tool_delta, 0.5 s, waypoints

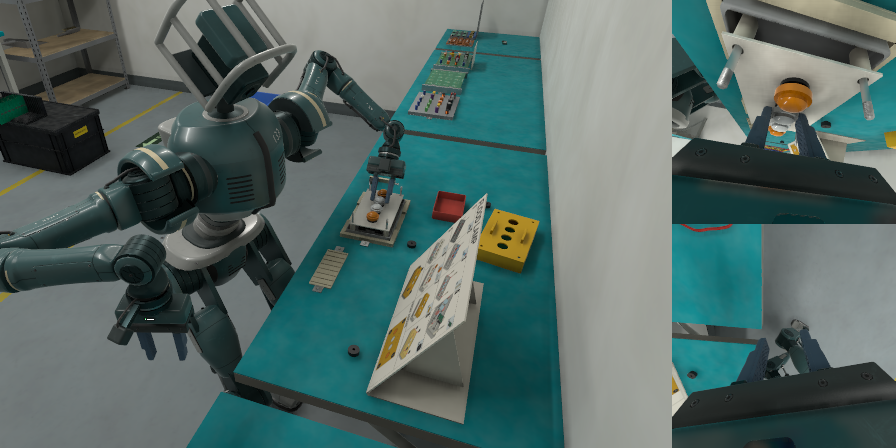R -288 673 563, 1 100 0, -100 1 1, 44. L 146 764 1234, -19 77 -61, 95 -1 -31, 34. Base. Camera 826, 1 57 82, 100 -2 0

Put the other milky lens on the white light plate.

R500500500 L501500502500500500515 B500500500
